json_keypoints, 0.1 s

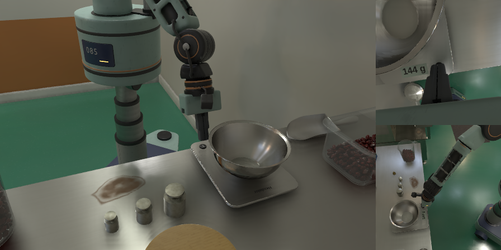R 494 571 30, 25 24 -94, 70 -71 0, 0. Camera 1024 746 441, -78 -32 -54, -40 92 2
{"arm": {"points": [464.2, 542.0, 142.4, 486.6, 578.3, 29.8, 500.6, 564.1, 29.8]}}

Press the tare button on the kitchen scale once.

{"arm": {"points": [465.8, 543.2, 122.7, 488.5, 579.8, 10.3, 502.6, 565.5, 10.3]}}
